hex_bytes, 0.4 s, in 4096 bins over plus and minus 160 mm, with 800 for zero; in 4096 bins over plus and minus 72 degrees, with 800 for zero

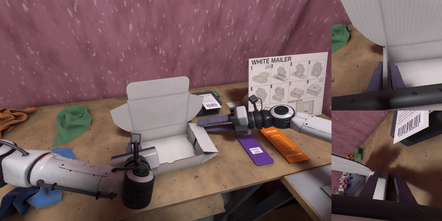R 156 424 399, -83 47 29, 53 84 13, 45. L -124 448 321, -26 55 79, 95 2 30, 18. Base. Head -6 40. Camera 473, 0 65 76, 100 0 0

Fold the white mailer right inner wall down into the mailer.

7AC60C86F70887B76EA3D800800800800800800DAF800800800800800
